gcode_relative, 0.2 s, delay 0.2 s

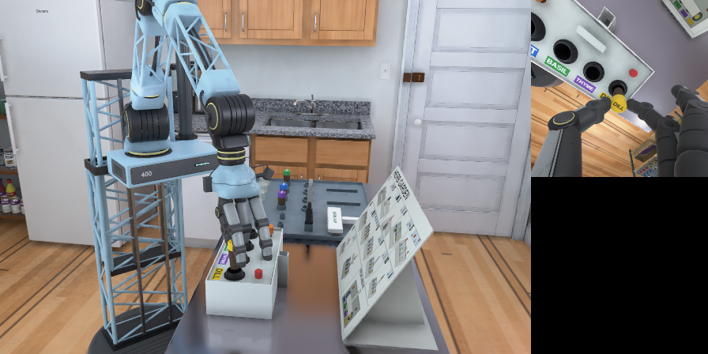R 765 -86 1085, 6 -1 -100, 99 -12 6, 23, tips 0 -25 175, 30 94 176, 0 21 177, -30 94 176. Camera 1557 -573 1538, -77 55 -31, 58 81 1

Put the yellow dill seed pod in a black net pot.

G91 G1 X-0.1 Y0.1 Z-22.0 A0.0 B0.0 C0.0 S7.8
